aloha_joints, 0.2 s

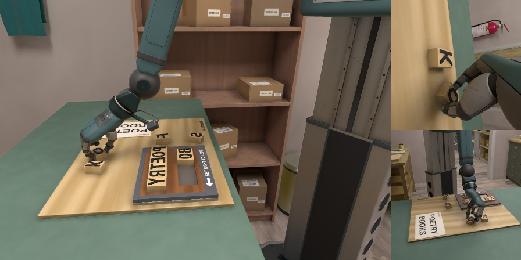R joints 30 86 75 -27 -42, 602 -331 30, 2 -48 -88, 100 4 0, 16, tips 15 24 124, 15 65 126, 7 44 70. Torso joints 931. Base. Camera 734 325 359, -52 -76 -39, -82 57 0
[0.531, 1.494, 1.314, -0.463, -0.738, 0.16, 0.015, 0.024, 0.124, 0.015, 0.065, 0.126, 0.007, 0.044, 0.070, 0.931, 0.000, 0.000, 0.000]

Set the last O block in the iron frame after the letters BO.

[0.526, 1.502, 1.327, -0.516, -0.806, 0.01, 0.015, 0.030, 0.123, 0.016, 0.060, 0.124, 0.007, 0.044, 0.068, 0.931, 0.000, 0.000, 0.000]
